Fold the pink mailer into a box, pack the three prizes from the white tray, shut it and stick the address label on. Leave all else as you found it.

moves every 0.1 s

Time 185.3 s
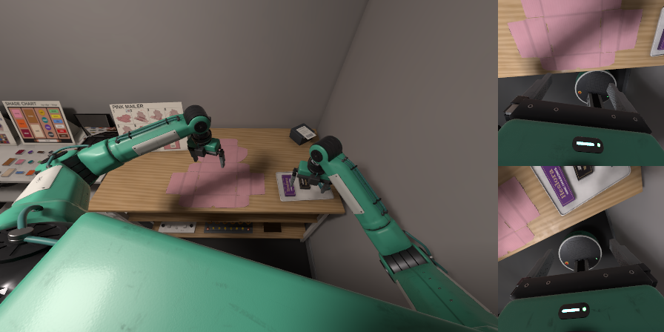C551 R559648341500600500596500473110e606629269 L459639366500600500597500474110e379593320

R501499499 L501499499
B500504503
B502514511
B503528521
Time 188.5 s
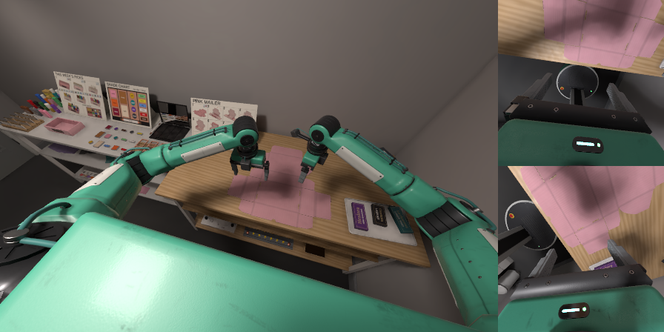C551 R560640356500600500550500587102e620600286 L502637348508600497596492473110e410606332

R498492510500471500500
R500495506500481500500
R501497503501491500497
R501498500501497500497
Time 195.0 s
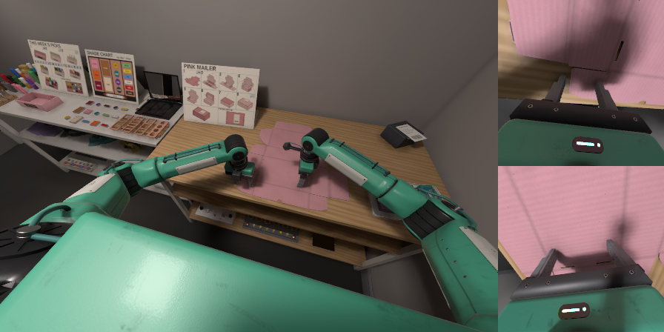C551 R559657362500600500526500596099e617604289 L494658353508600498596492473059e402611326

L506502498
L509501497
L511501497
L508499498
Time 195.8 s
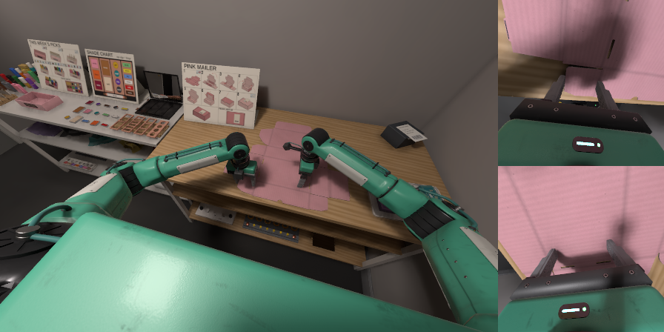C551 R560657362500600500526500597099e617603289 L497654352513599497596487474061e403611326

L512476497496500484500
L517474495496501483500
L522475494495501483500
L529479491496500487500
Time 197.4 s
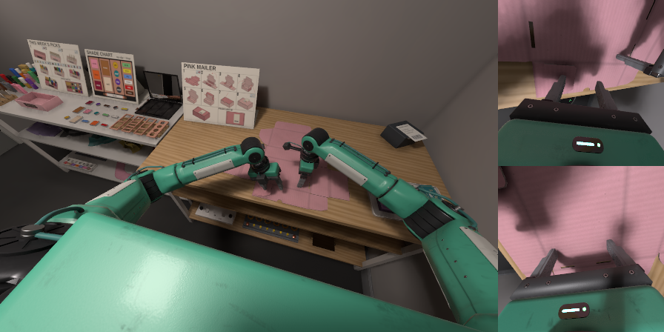C551 R559657362500600500526500597099e617603289 L526652344541591489587458475060e416620325

L496479503501500506500
L497469512502500508500
L497466522503500510500
L492477534503500509500
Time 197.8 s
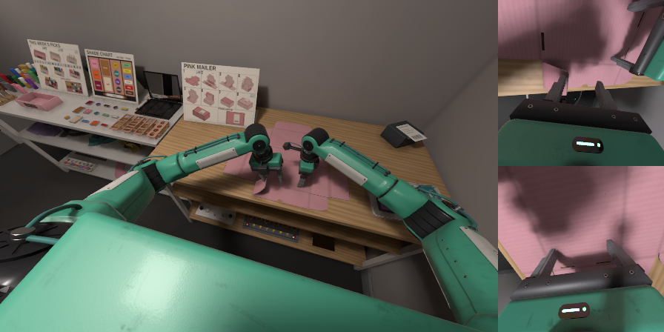C551 R559657362500600500526500597099e617603289 L524640349530595492592469474060e421613333

L486491542502500507500
L478501543501499506500
L474503539501500505500
L467504532502500504500
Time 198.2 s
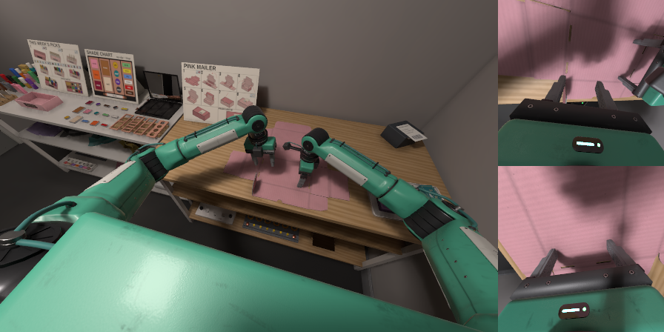C551 R559657362500600500526500597099e617603289 L515638366521598494594478474060e420606337

L461505525502500503500
L458507521501500503500e472491496
L457507521500500503500e472490495
L457507521501500503500
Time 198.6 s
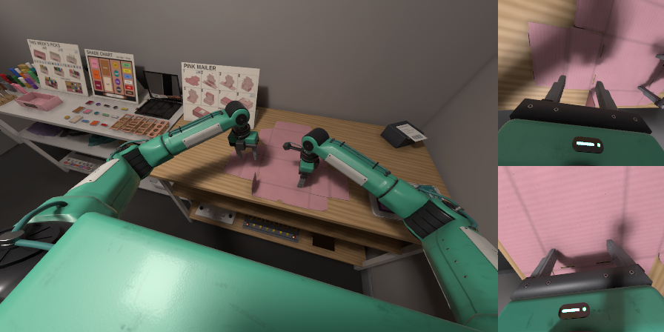C551 R559657362500600500526500597099e617603289 L497641376516599496595483473060e409602335

L458509520
L465516517500500502500
L474524512500500502500
L486525506
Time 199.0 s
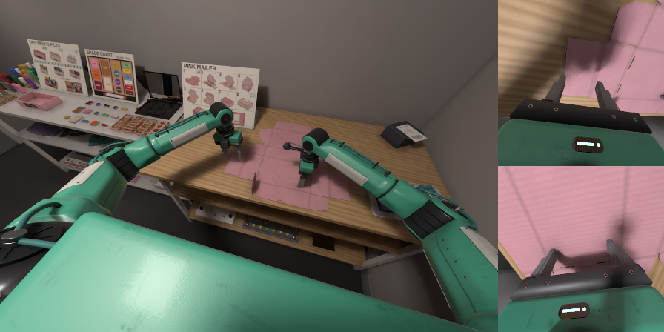C551 R559657362500600500526500597099e617603289 L482648384514599496595486473060e400601331

L496521502
L501517501
L501513500
L501509500
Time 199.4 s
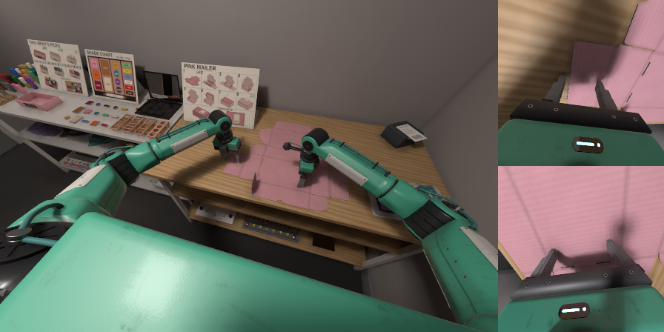C551 R559657362500600500526500597099e617603289 L480656384513599496595486473060e400604330

L501507500
L501505500
hold
hold
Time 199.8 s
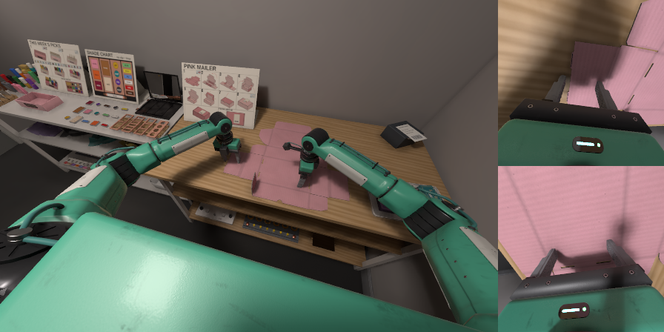C551 R559657362500600500526500597099e617604289 L480657384513599497595487473060e400605330

L503502499
L507502497
L510501496
L511501496
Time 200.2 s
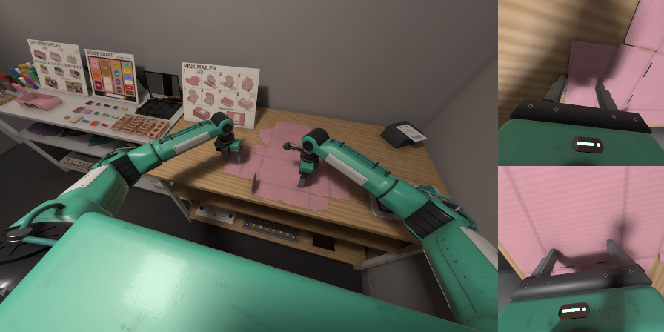C551 R559657362500600500526500597099e617603289 L482657383512599497595487473060e402605330

L508499498500499499500
L506496498
L506490498499500497500
L507485498499501496500
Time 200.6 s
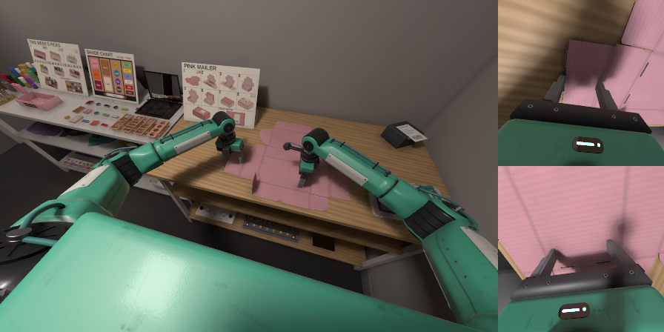C551 R560657362500600500526500597099e617603289 L483655383513599497596487474061e402605330

L510479497498501491500
L513475496496500485500
L518474495495500483500e493499497
L523474493495501484500
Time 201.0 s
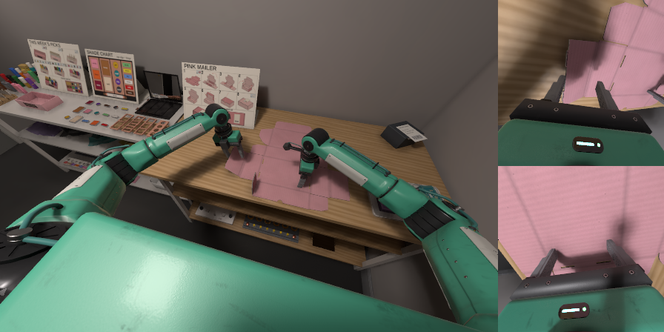C551 R560657362500600500526500597099e617603289 L486645383528596493592471475062e399603329

L529478491496501487500
L532485491497500491500
L529494492
L523499493
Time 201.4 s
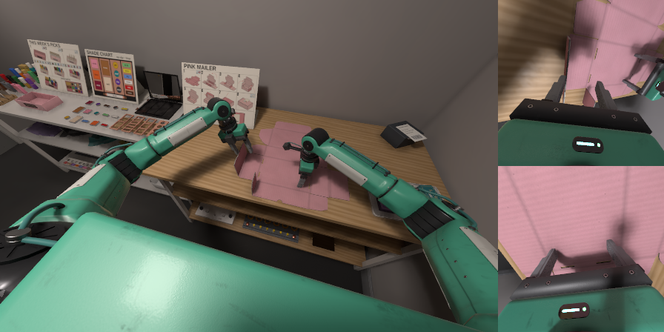C551 R559657362500600500526500597099e617603289 L497637380540591489588459476060e403604331

L515494495500500500500
L509489500501500503500
L509492516502500506500
L511499533503500509500
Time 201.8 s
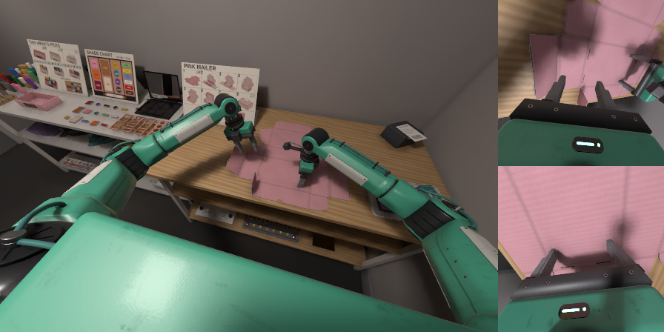C551 R559657362500600500526500597099e617603289 L502634381535593491590464475060e409602335

L512504540503500511500
L512506540503500511500
L510512534503500510500
L508520527504500510500
